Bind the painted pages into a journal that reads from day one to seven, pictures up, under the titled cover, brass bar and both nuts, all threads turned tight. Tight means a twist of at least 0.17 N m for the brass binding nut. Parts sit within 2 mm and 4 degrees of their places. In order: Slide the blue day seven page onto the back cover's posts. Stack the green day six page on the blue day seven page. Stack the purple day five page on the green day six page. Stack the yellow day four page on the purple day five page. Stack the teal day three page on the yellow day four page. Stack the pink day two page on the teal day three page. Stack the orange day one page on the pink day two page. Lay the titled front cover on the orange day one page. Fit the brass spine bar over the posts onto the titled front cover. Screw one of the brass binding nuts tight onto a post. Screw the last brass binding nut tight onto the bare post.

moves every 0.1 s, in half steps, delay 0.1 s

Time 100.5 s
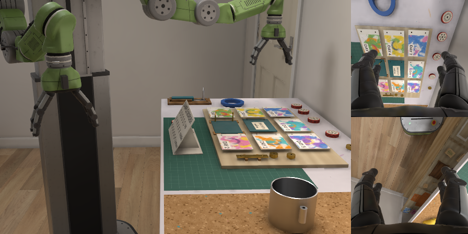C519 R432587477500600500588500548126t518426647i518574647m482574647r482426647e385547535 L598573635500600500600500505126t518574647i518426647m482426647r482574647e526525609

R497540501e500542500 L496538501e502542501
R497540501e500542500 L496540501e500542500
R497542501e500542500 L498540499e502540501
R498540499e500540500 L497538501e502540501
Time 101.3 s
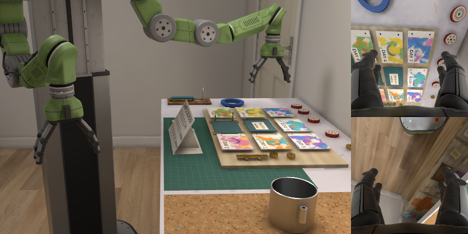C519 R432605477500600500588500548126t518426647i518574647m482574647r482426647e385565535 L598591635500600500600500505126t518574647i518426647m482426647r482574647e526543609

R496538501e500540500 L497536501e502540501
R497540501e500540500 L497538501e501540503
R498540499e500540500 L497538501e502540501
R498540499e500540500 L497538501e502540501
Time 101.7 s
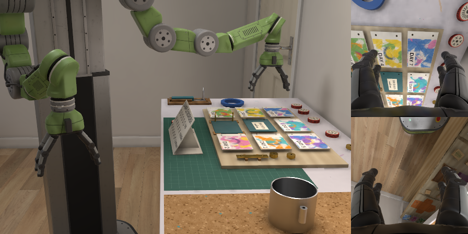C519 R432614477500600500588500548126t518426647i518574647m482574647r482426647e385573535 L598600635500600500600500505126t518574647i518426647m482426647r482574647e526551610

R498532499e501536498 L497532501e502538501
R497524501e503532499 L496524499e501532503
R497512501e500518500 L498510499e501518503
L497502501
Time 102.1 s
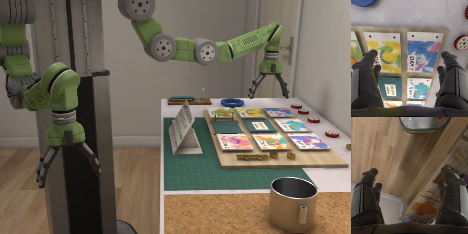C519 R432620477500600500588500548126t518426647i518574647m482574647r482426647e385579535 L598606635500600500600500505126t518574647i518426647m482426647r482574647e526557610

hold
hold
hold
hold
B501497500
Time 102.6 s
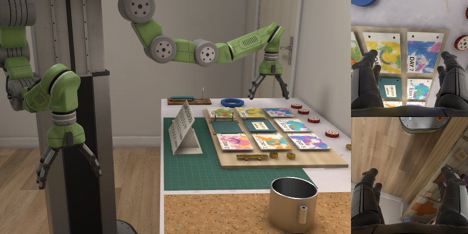C519 R432621477500600500588500548126t518426647i518574647m482574647r482426647e386580535 L598606635500600500600500505126t518574647i518426647m482426647r482574647e526558610

B502495500
B502496500
hold
hold
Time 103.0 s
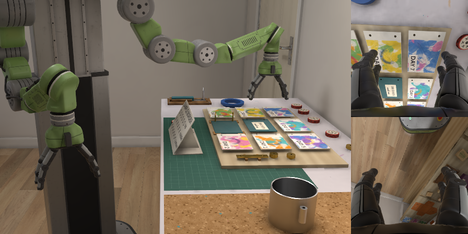C519 R431621476500600500588500548126t518426647i518574647m482574647r482426647e385580533 L597606633500600501600500505126t518574647i518426647m482426647r482574647e525558608

hold
hold
hold
hold
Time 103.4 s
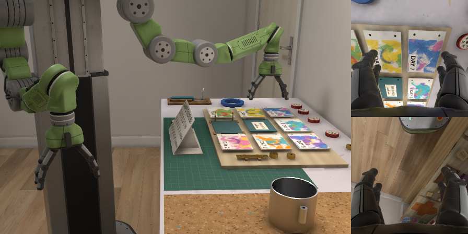C519 R431621476500600500588500548126t518426647i518574647m482574647r482426647e385580533 L597606634500600500600500505126t518574647i518426647m482426647r482574647e526558608

hold
hold
hold
L513504504t500498500i500502500m500502500r500498500
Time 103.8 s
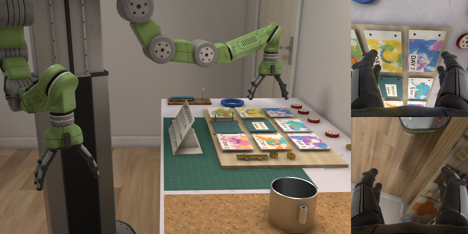C519 R431621476500600500588500548126t518426647i518574647m482574647r482426647e385580533 L597606633500600500600500505126t518574647i518426647m482426647r482574647e526558608

L531510508t500493500i500507500m500507500r500493500
L543520509t500488500i500512500m500512500r500488500
L545530510499502497500t500491503i500513504m500513504r500487504
L535530509t500502500i500500499m500500499r500500499
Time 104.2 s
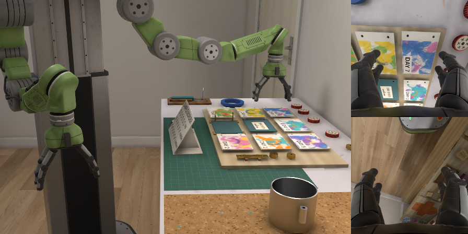C519 R431621476500600500588500548126t518426647i518574647m482574647r482426647e385580533 L603609635499600500600501505117t518566647i518434647m482434647r482566647e531555610

L519526506501502498500t500501499i500501499m500501499r500499499
L506514502i500499498m500499498r500501498
Lt500496499i500501499m500501499r500499499
Lt500488502i500516502m500516502r500484502
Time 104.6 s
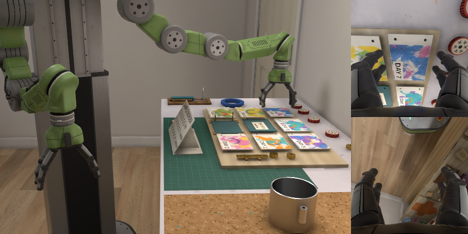C519 R431621476500600500588500548126t518426647i518574647m482574647r482426647e385580533 L608615636499600500600501504111t518564647i518438647m482438647r482562647e535552611

Lt500476501i500535500m500535500r500465500
Lt500502499i500497499m500497499r500503499
Lr500515498
hold
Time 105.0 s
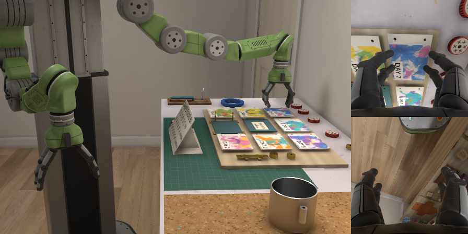C519 R431621476500600500588500548126t518426647i518574647m482574647r482426647e385580534 L608615636500600500600500504085t518554648i518452648m482452648r482548648e535552611

L496494501
Lt500501500
L497496501
hold
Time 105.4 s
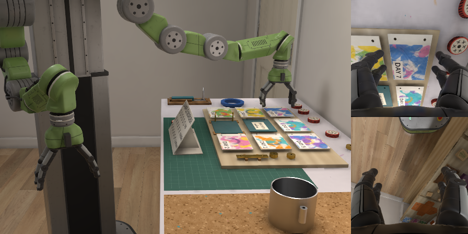C519 R431621476500600500588500548126t518426647i518574647m482574647r482426647e385580534 L608614636500600500600500504107t518562646i518439646m482439646r482561647e535552611

hold
L496514499
L496530499
L496534499
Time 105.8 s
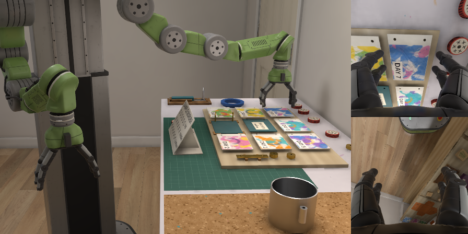C519 R431621476500600500588500548126t518426647i518574647m482574647r482426647e385580534 L608615636500600500600500504107t518562646i518439646m482439646r482561646e535552611

L498526499
L497514501
hold
hold
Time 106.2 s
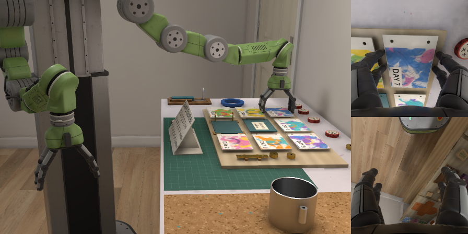C519 R431621476500600500588500548126t518426647i518574647m482574647r482426647e385580534 L608622636500600500600500504107t518562647i518439646m482439646r482561646e535554611

hold
Lt500493500i500506500m500506500r500495500
hold
Li500506500m500506500r500495500
Lt500502500i500502500m500502500r500499500
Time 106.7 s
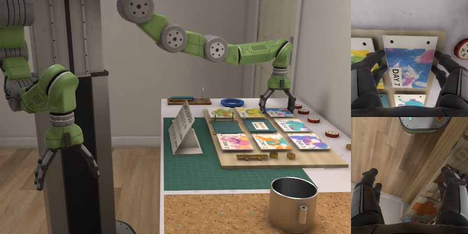C519 R431621476500600500588500548126t518426647i518574647m482574647r482426647e385580534 L608621636500600500600500504098t518557646i518443646m482443646r482557646e535554611

Lt500498501i500507501m500507501r500493501
Lt500493501i500513501m500512501r500487501
L496488499t500492501i500514501m500514501r500486501
L498472499r500486501
L491452495
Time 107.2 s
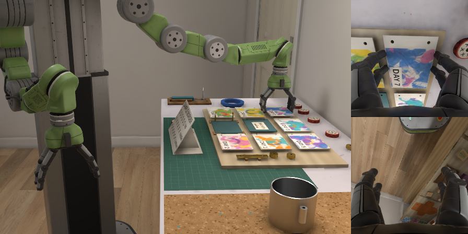C519 R431621476500600500588500548126t518426647i518574647m482574647r482426647e385580534 L608619636500600500600500504096t518557647i518445647m482445647r482557646e535554611

L483436488i500512501m500512501
L463444472
L440468450
L423492436
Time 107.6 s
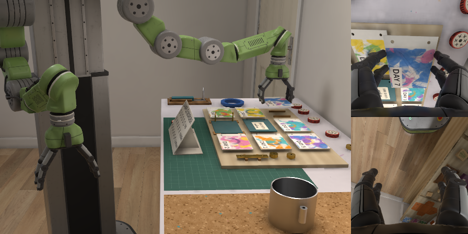C519 R431621476500600500588500548126t518426647i518574647m482574647r482426647e385580534 L601609630501600500600499504096t518557647i518446647m482445647r482557646e528559607

L418498433
L418500433
L420500435
L420502435
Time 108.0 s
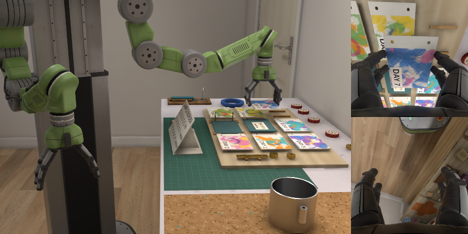C519 R431621476500600500588500548126t518426647i518574647m482574647r482426647e385580533 L584608615502600501600498504096t518557647i518446647m482445647r482557646e511568598

L420500433
L420500433
L420500433
L420502433
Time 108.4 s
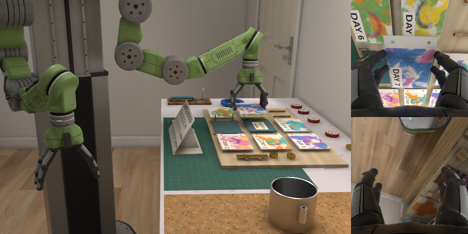C519 R431621476500600500588500548126t518426647i518574647m482574647r482426647e385580533 L568608601501600501600499504096t518557647i518446647m482445647r482557646e495572591

L420502433
L425502439
L436504449
L451508462
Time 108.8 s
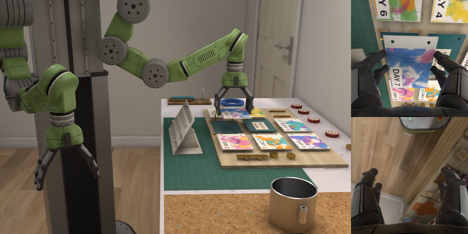C519 R431621476500600500588500548126t518426647i518574647m482574647r482426647e385580533 L554609590501600501600499504096t518557647i518446647m482445647r482557646e483573588

L468512475
L483510488
L493504496
hold
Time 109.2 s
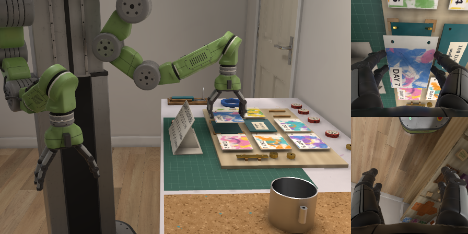C519 R431621476500600500588500548126t518426647i518574647m482574647r482426647e385580533 L548611585500600500600500504096t518557647i518446647m482445647r482557646e476575587

Le487470500
hold
L498498514498500499500
L501500536
L503500539e501492504
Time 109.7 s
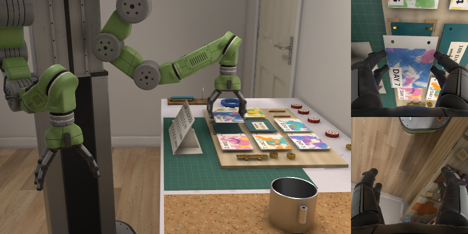C519 R431621476500600500588500548126t518426647i518574647m482574647r482426647e385580533 L548611587500600499600500504096t518557647i518446647m482445647r482557646e476575588

L499498523e501492503
Le499498502
hold
L498500499
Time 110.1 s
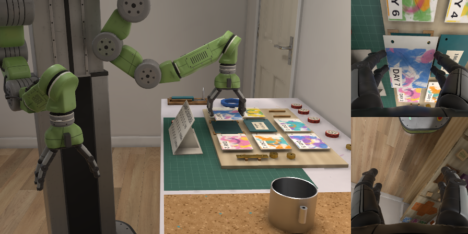C519 R431621476500600500588500548126t518426647i518574647m482574647r482426647e385579534 L549611591500600499600500504096t518557647i518446647m482445647r482557646e476574588

hold
hold
L499502502
Re500502500 L499508502e498498499
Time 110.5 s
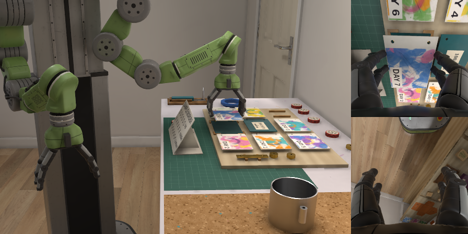C519 R431621476500600500588500548126t518426647i518574647m482574647r482426647e385579534 L549611591500600499600500504096t518557647i518446647m482445647r482557646e476574588

L500510500e496500499
L498512499e496502499
L497514501e494504500
L497514501e494504500
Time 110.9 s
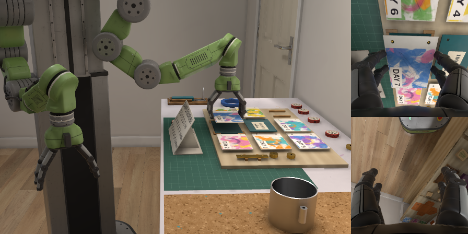C519 R431621476500600500588500548126t518426647i518574647m482574647r482426647e385580533 L549614591500600500600500504096t518557647i518446647m482445647r482557646e475574588

L497514501e496504499
L497512501e496504499
L499506502e498502499
L500502500501498498500e498500499
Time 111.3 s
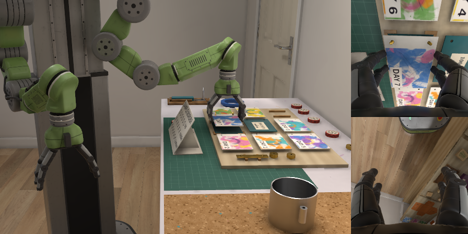C519 R431621476500600500588500548126t518426647i518574647m482574647r482426647e385580533 L549617591500600499600500504096t518557647i518446647m482445647r482557646e475575588

hold
L497498501500500500500
L497498501
hold
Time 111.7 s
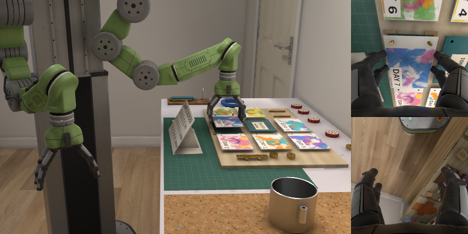C519 R431621476500600500588500548126t518426647i518574647m482574647r482426647e385580533 L549617591500600500600500504096t518557647i518445647m482445647r482557646e475575588

L498500499
L498508499
L497516501
L497522501
L499520502
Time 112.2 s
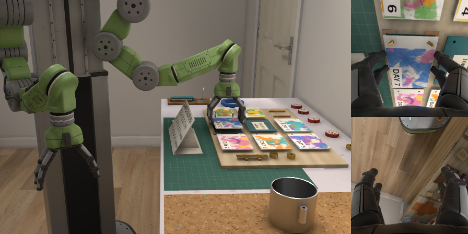C519 R431621476500600500588500548126t518426647i518574647m482574647r482426647e385580533 L549619591500600500600500504096t518557647i518445647m482445647r482557646e474577588

L499512502
hold
hold
Lt500496500i500506500m500506500r500493501
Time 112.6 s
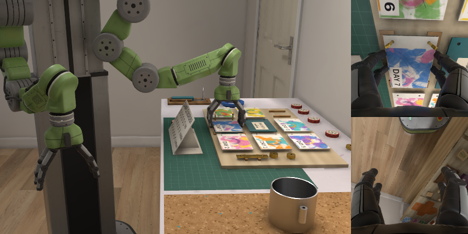C519 R431621476500600500588500548126t518426647i518574647m482574647r482426647e385580533 L549621591500600500600500504096t518557647i518445647m482445647r482557646e474577588

Lt500499500i500500501m500500501r500499500
Lt500501500i500499500m500499500r500501500
Lt500502500i500498500m500498500r500501500
Lt500502500i500498500m500498500r500502500
Lt500503500i500497500m500497500r500503500
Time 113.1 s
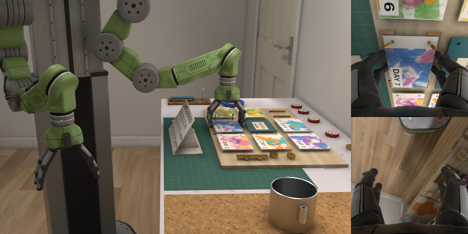C519 R431621476500600500588500548126t518426647i518574647m482574647r482426647e385580533 L549622591500600500600500504099t518559647i518444647m482444647r482559646e474577588

Lt500503500i500495500m500495500r500504500
Li500494500m500495500r500502500
Li500494500m500495500
Lm500499500
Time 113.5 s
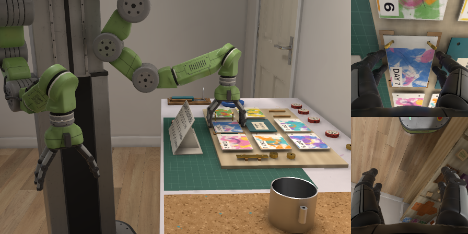C519 R431621476500600500588500548126t518426647i518574647m482574647r482426647e385580533 L549622591500600500600500504105t518562647i518441647m482439647r482562646e474577588

L496488499i500496500m500501500
L498466499
L498444512i500500499m500500499
L496436532i500501500m500499500
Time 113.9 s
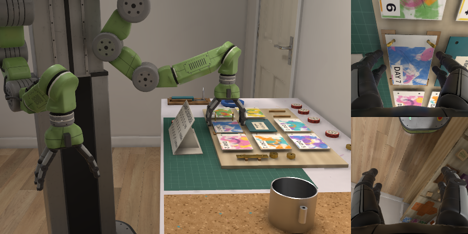C519 R431621476500600500588500548126t518426647i518574647m482574647r482426647e385580533 L549617591500600500600500504110t518562647i518437647m482439647r482562646e475574588

L494450559i500501500m500499500
L492476586
L491496602
L493502609
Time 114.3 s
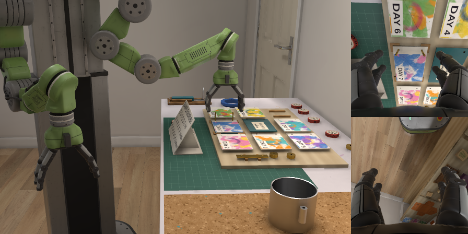C519 R431621476500600500588500548126t518426647i518574647m482574647r482426647e385580533 L548609605500600499600500504109t518562647i518438647m482438647r482562646e476569590

L493506605
L493510596
L493518575
L495526551
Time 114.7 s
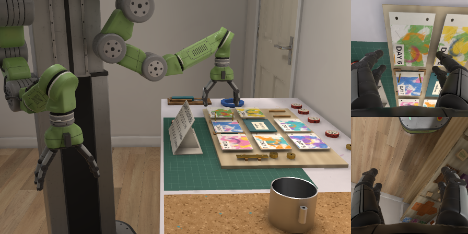C519 R431621476500600500588500548126t518426647i518574647m482574647r482426647e385580533 L547611627500600499600500504109t518562647i518438647m482438647r482562646e480569595

L496524526
L499510510
hold
hold
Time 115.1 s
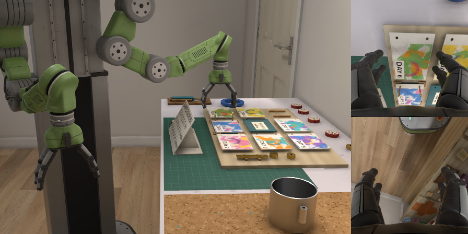C519 R431621476500600500588500548126t518426647i518574647m482574647r482426647e385580533 L546615632500600499600500504109t518562647i518438647m482438647r482562646e481570596

hold
L501516503
L505532504
L503534503
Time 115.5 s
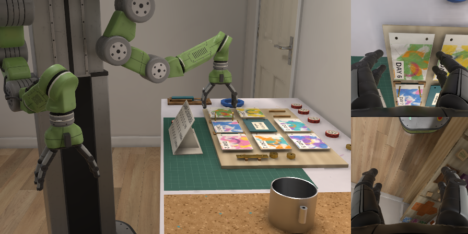C519 R431621476500600500588500548126t518426647i518574647m482574647r482426647e385580533 L547617632500600500600500504109t518562647i518438647m482438647r482562646e481572596

L500526500
L498512499
hold
hold
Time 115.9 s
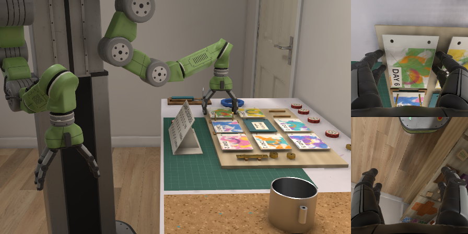C519 R431621476500600500588500548126t518426647i518574647m482574647r482426647e385580533 L547622632500600500600500504109t518562647i518438647m482438647r482562646e481574596

hold
Lt500497500i500502500m500502500r500497500
L500500500t500495500i500504500m500505500r500495500
Li500504500r500495500
Lt500497500i500505500m500505500r500494500
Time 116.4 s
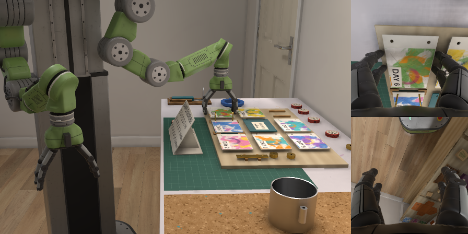C519 R431621476500600500588500548126t518426647i518574647m482574647r482426647e385580533 L547622632500600500600500504102t518558647i518440647m482441647r482558646e481574596

Lt500498500i500505500m500505500
Lt500498500i500505500m500501500r500499500
Lt500498500i500505500
Lt500499500i500505501m500506501r500494501
Lt500495501i500510501m500512501r500487501
Lt500493501i500513501m500516501r500484501
L497496501t500493501i500513501m500515501
L497484501
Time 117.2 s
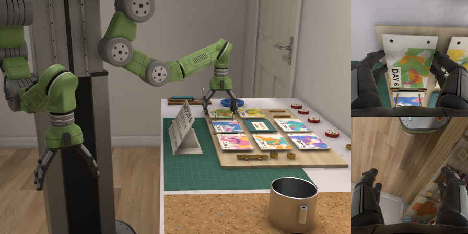C519 R431621476500600500588500548126t518426647i518574647m482574647r482426647e385580533 L547622632500600500600500504096t518556647i518444646m482444647r482555647e481574596

L498466499
L499446491
L499438477
L501456450
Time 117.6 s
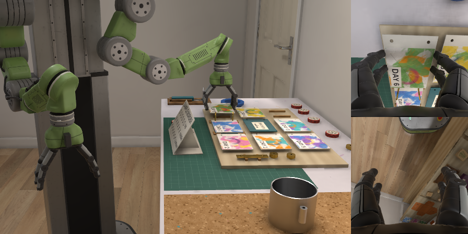C519 R431621476500600500588500548126t518426647i518574647m482574647r482426647e385580533 L547613630501600500600499504096t518556647i518444647m482444647r482555647e481569595

L501480423
L503494409
L504496407
L502500406
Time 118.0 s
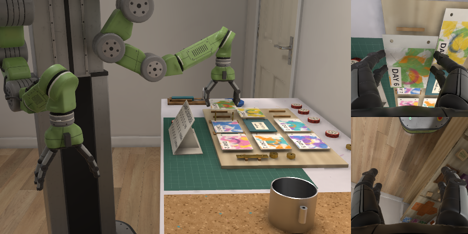C519 R431621476500600500588500548126t518426647i518574647m482574647r482426647e385580533 L548609614500600500600499504096t518556647i518444647m482444647r482555647e477569591

L501502408
L502502421
L501504437
L501508456
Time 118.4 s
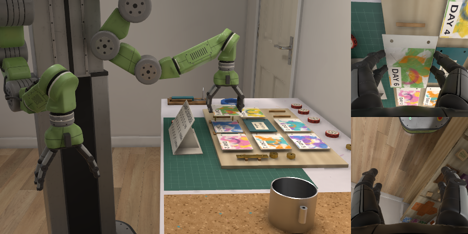C519 R431621476500600500588500548126t518426647i518574647m482574647r482426647e385580533 L549609597500600501600500504096t518556647i518444647m482444647r482555647e476570589

L499508475
L499504489
hold
hold
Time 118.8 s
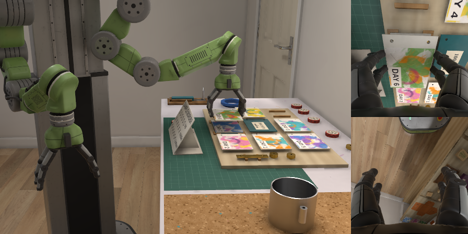C519 R431621476500600500588500548126t518426647i518574647m482574647r482426647e385580533 L549611591500600500600500504096t518556647i518444647m482444647r482555647e476572588

hold
L500504500
L500510500
L499512502500498500500
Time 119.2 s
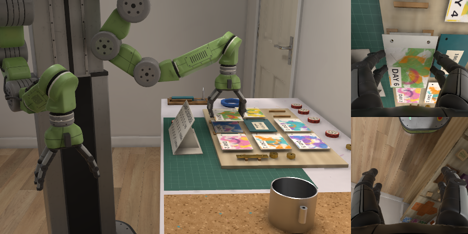C519 R431621476500600500588500548126t518426647i518574647m482574647r482426647e385580533 L549612590500600500600500504096t518556647i518444647m482444647r482555647e476573588

L497512501e498500499
Re500500500 L497512501500500500500e496496499
L497514501e496502499
L497516501e498508499
